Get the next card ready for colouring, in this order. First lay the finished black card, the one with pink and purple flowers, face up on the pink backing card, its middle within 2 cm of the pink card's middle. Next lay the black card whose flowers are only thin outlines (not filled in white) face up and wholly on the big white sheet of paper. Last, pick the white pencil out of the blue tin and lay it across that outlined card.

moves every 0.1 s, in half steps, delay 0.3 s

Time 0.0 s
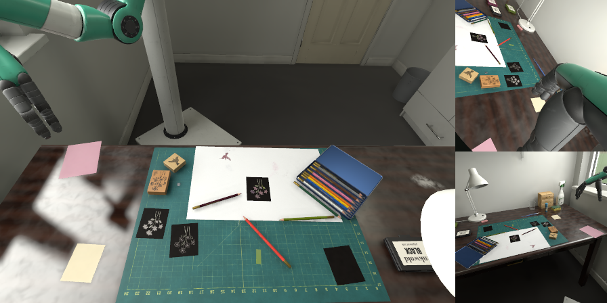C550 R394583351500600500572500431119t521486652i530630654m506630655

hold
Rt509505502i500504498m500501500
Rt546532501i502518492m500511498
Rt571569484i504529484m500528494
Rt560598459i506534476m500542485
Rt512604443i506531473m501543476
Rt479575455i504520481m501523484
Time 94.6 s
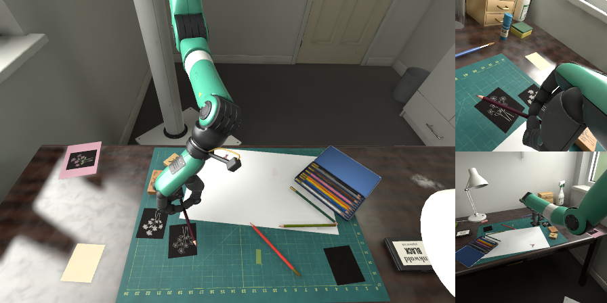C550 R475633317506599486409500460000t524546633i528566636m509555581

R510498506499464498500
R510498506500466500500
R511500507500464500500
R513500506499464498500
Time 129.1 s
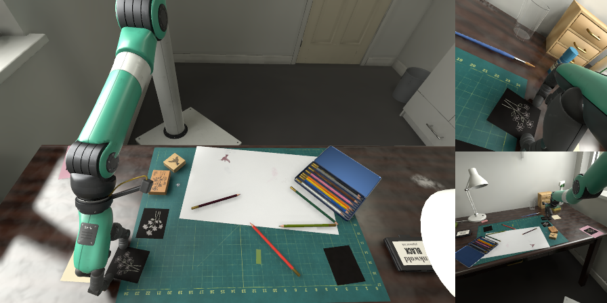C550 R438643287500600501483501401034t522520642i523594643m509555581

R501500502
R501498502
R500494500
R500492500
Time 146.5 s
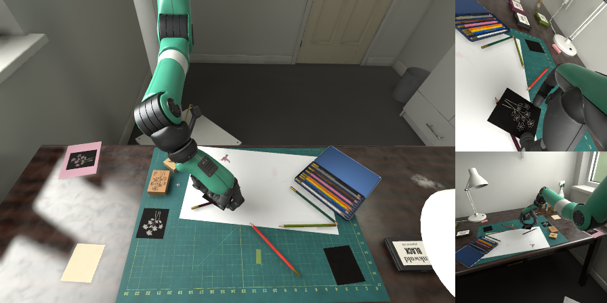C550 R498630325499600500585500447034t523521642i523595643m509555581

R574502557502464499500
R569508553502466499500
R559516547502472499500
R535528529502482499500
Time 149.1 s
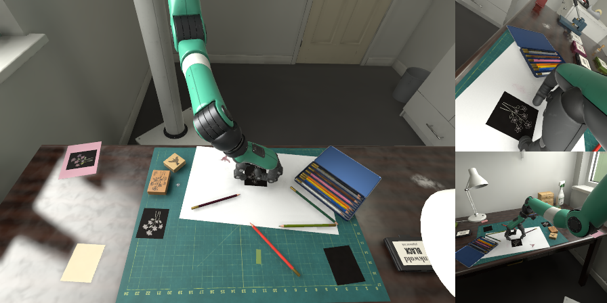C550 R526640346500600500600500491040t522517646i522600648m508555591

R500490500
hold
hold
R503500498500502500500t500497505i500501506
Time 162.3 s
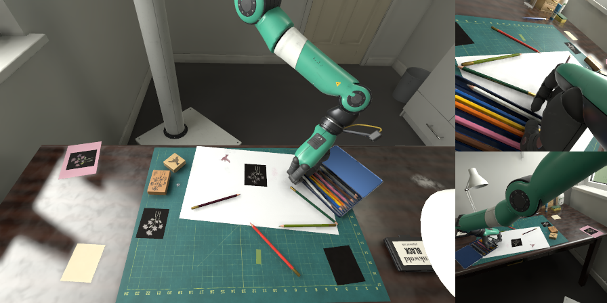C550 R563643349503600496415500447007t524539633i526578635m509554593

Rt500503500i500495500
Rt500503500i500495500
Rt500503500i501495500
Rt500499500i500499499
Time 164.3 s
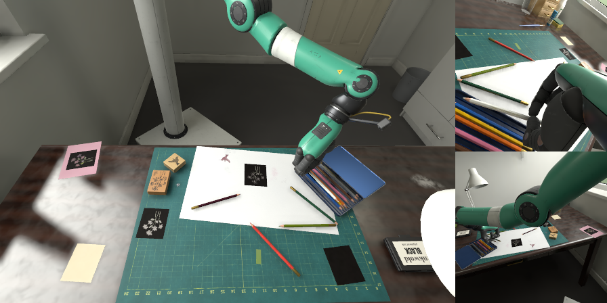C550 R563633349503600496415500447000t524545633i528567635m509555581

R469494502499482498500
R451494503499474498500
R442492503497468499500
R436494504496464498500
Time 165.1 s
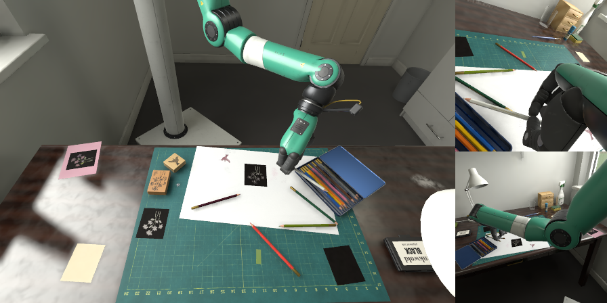C550 R549631350506600495434500425000t524545633i528567635m509555581

R436504504499464498500
R435506503498464497500
R435506503498464497500
R436508504498466497500
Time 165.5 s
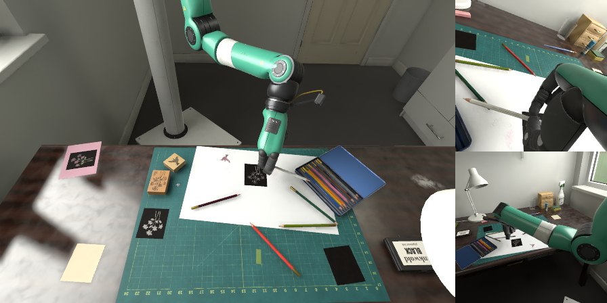C550 R534631351509600497458500409000t524545633i528567635m509555581

R440512504498468497500
R457524501499476498500
R477532499499486498500
R491522500
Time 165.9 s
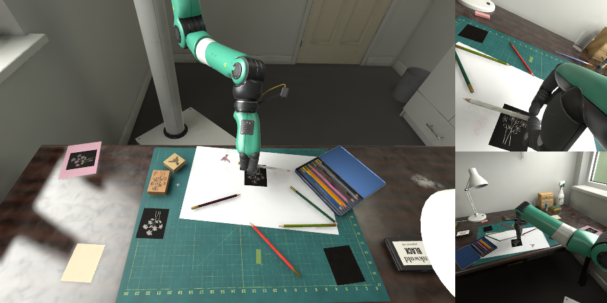C550 R520633352512599498485500401000t524545633i528567635m509555581

hold
hold
R501514502
R501528502
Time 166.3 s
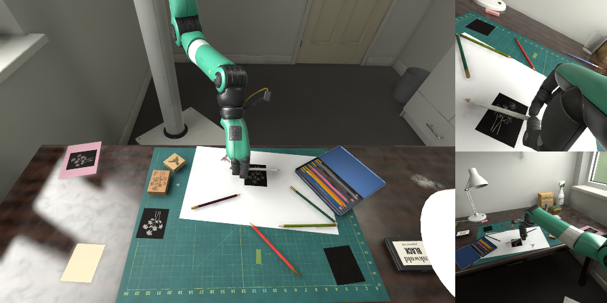C550 R515638352513599499494500400000t524545633i528567635m509555581

R500532500
R500526500
R500514500
hold
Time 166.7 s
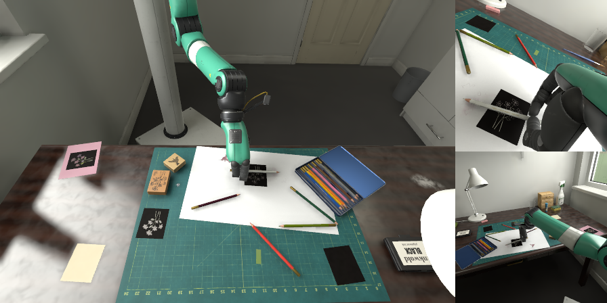C550 R515642352513599499494500400000t524545633i528567635m509555581

R498502501
hold
hold
Rt500502499i500498499
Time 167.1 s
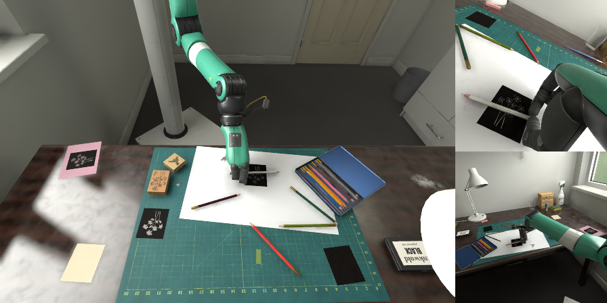C550 R515644352513599499494500400000t524545633i528567635m509555581

Rt500501500i500499500
Rt500499500i500501500
Rt500498500i500502500
Rt500497500i500503500
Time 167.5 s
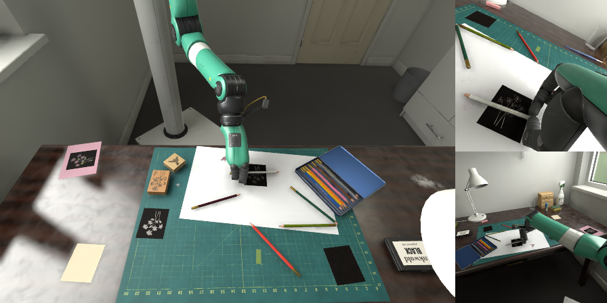C550 R515645352513599499494500400000t524545633i528567635m509555581

Rt500494500i499508500m500499504
Ri499508500m500500507
Ri499506500m500500508
Rm500500507
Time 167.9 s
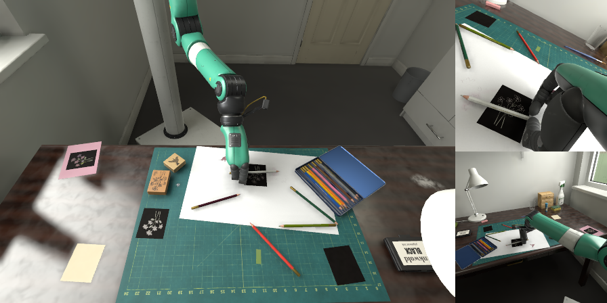C550 R515645352513599499494500400000t524543633i528570635m509555581

hold
R500492500t500497500i499503500m500500503
R500476500
R500462500t500497500i499503500
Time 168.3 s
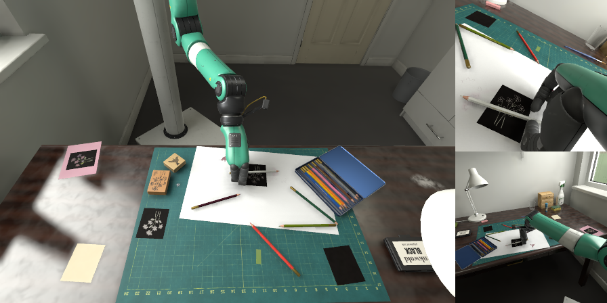C550 R515645352513599499494500400007t524539633i526577635m509554591

R500450500t500492501i499508500
R499436503t500490501i498512500
R500418512t497486509i497516509
R500410525t497485516i497513517
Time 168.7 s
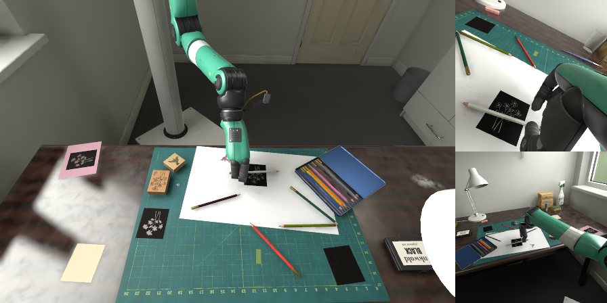C550 R515638352513599499494500400012t524535633i526581635m509554593

R502414536t498487516i498506514
R501424538t500492509
R500444532i500503502
R498464522t500498501
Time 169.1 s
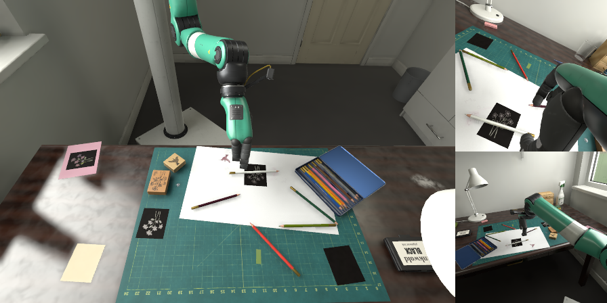C550 R515620356513599498493499400039t521518646i522600649m509554593

Rt500500501
R501496502t500500499
Rt500500499
R500500500
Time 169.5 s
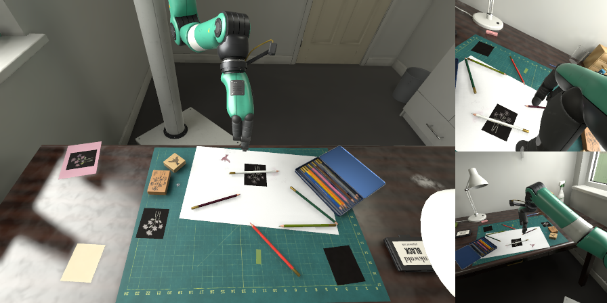C550 R515609362513599498494499400046t521512652i522603653m509554593

hold
hold
hold
hold
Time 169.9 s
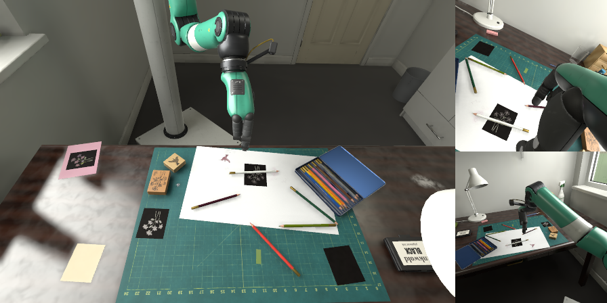C550 R515609362513599499494500400046t521512652i522603653m509554593

hold
hold
hold
hold
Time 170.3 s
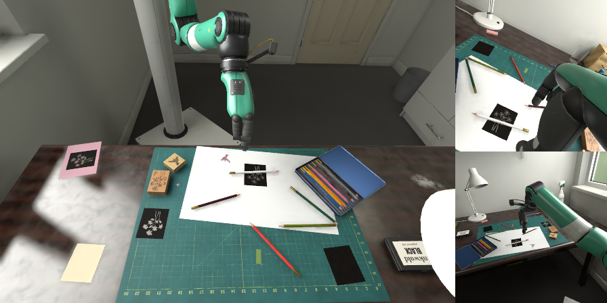C550 R515609362513599499494500400046t521512652i522603653m509554593

hold
hold
hold
hold
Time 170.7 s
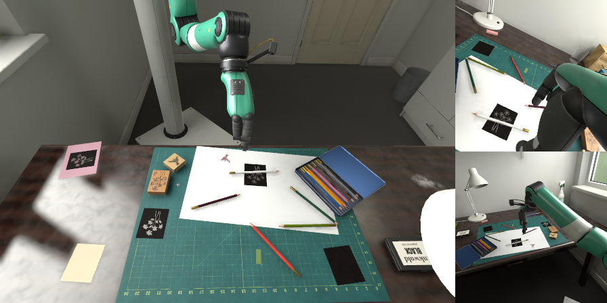C550 R515609362513599499494500400046t521512652i522603653m509554593

done
